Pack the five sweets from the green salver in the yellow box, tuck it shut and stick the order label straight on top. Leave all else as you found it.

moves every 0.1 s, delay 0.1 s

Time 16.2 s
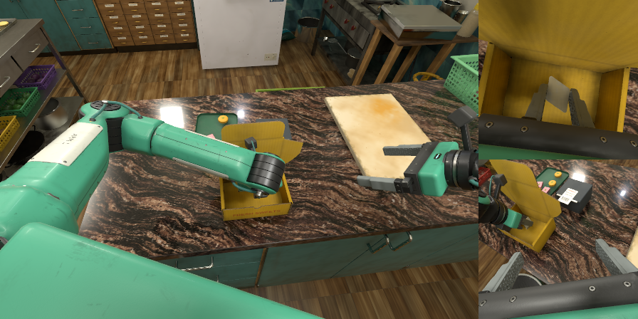C551 R575602328447564555572500570110e657593226 L511653346494589544599500513033e425591343 E517551

L497518505e498504498
L498512501
L499507500501500500510
L499503499501500500507
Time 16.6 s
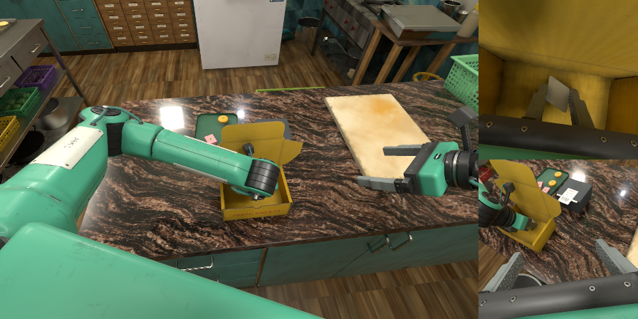C551 R575602328446564555572500570110e656593226 L510659348494589545599500513037e425593342 E517551

hold
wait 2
L499500499
hold
hold
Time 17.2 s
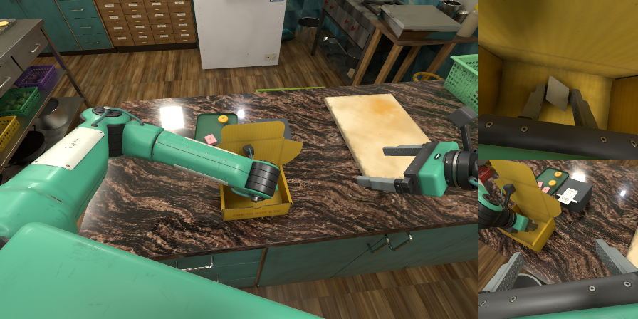C551 R575602328446564555572500570110e656593226 L510660348494589545599500513040e425593342 E517551

hold
hold
hold
L498499499
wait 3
L499494499
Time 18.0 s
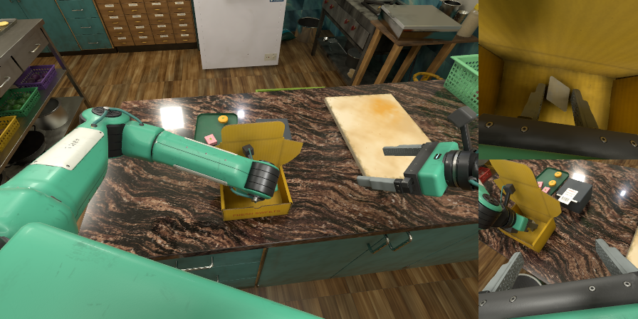C551 R575602328446564555572500570110e657593226 L510660348494589545599500513040e425593342 E517551

L499488498
L499478493
L500469488
L498462482
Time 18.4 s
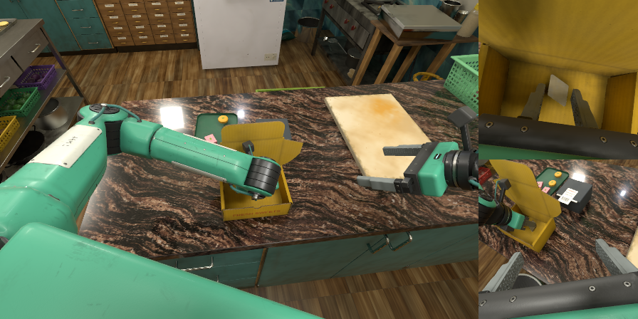C551 R575602328446564555572500570110e657593225 L510651345494589545599500512040e425590343 E517551

L493462478499500500515e499484505
L479468484499501500500
L464476494499501500500
L450484503499501500500
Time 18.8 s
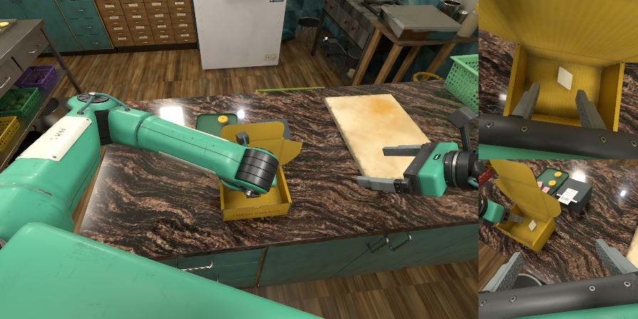C551 R575602328446564555572500570110e656593226 L502638339495589544599500511055e417584343 E517551

L441488508498502500500
L438490510498502500500e429479473
L438490510498502500500e430476466
L440491510e434477460
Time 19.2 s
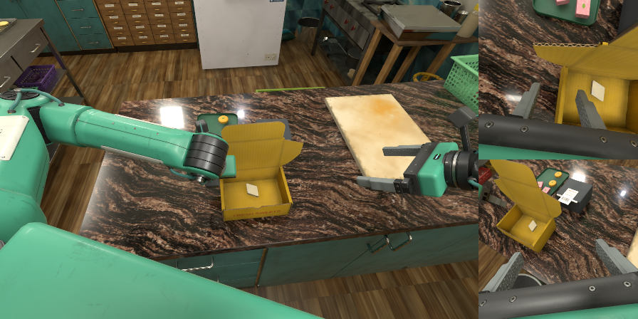C551 R575602328446564555572500570110e657593225 L477633342497591542600500508055e388575331 E517551

L443492513498502501500e440479456
L455494522498502501500e457482464
L470497533498502500500
L487502545497503500500
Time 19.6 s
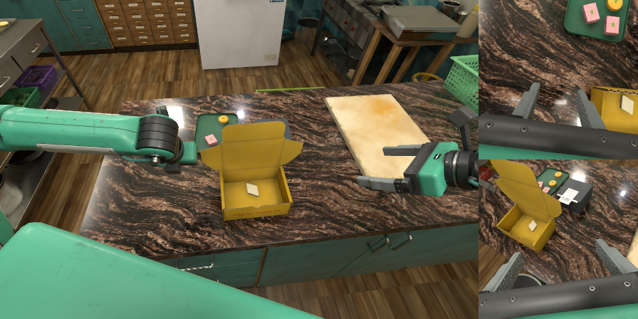C551 R576602328447564555572500570110e657593226 L458631352498592539600500505055e369567316 E517551

L500506554497503500500
L506507558497503500500
L508507559498503500500e523502522
L512507557498503500500e529502526
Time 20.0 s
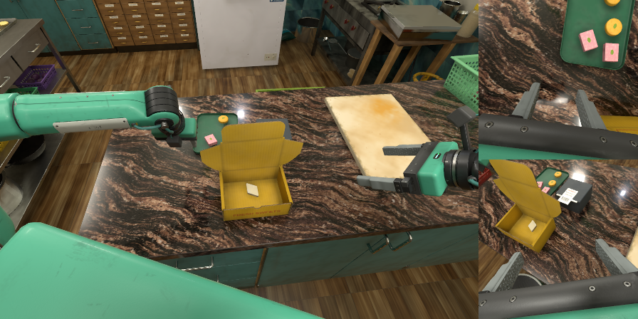C551 R575602328447564555572500570110e657593226 L458634376500594534600500501055e374568322 E517551

L517508555498502500500e534506528
L523509553499502500500e539507529
L528509552499502500500
L531510551499502500500
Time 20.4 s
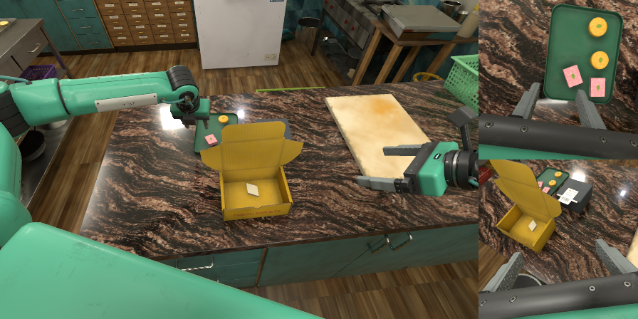C551 R575602328447564555572500570110e657593225 L467638401501595531600500497055e390570334 E517551

L531511550499502500500
L530510548
L528509544500501500500
L522507532499501500500
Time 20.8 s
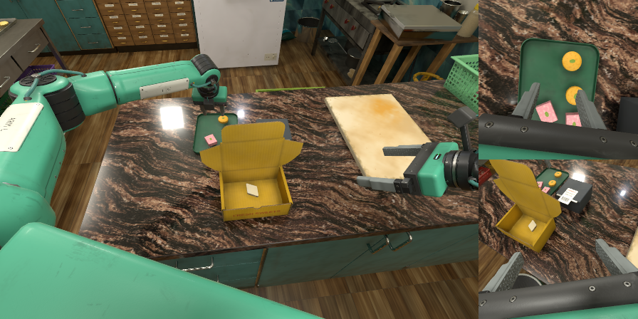C551 R575602328447564555572500570110e657593225 L478643422501596529600500495055e411574343 E517551

L514504520
L507502509
hold
hold
